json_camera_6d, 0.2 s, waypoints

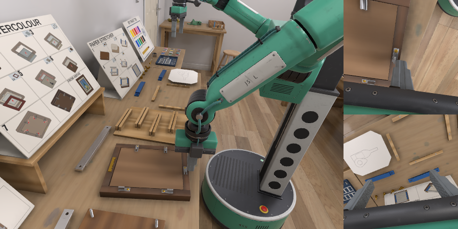R 29 -417 1042, -7 84 54, -33 49 -81, 110. L 58 156 619, -8 84 54, 100 7 3, 0. Base. Camera 1316, 7 -84 -54
{"right": {"position": [0.029, -0.417, 1.042], "rotation": [0.941, 0.235, -0.244, -0.332, 0.488, -0.807], "gripper": 0.110}, "left": {"position": [0.058, 0.156, 0.619], "rotation": [0.015, -0.539, 0.842, 0.997, 0.072, 0.029], "gripper": 0.000}, "base": [0.000, 0.000, 0.000]}

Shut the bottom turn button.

{"right": {"position": [0.028, -0.417, 1.042], "rotation": [0.941, 0.235, -0.245, -0.332, 0.490, -0.806], "gripper": 0.110}, "left": {"position": [0.062, 0.160, 0.613], "rotation": [0.020, -0.537, 0.843, 0.997, 0.070, 0.021], "gripper": 0.000}, "base": [0.000, 0.000, 0.000]}
